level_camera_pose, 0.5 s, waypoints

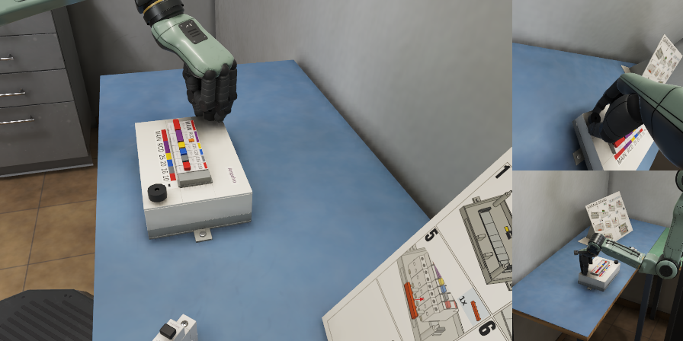R -69 370 651, 0 100 0, 82 0 -57, 9, tips 17 35 149, 23 74 150, 8 53 85, -14 50 75. Base. Camera 451, 2 61 79, 100 -3 0
R483593413500600500582500443009t500500500i500500500m500500500r500500500 B500500500

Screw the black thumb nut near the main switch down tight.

R483592413500600500582500443016t499496499i502505499r500500499
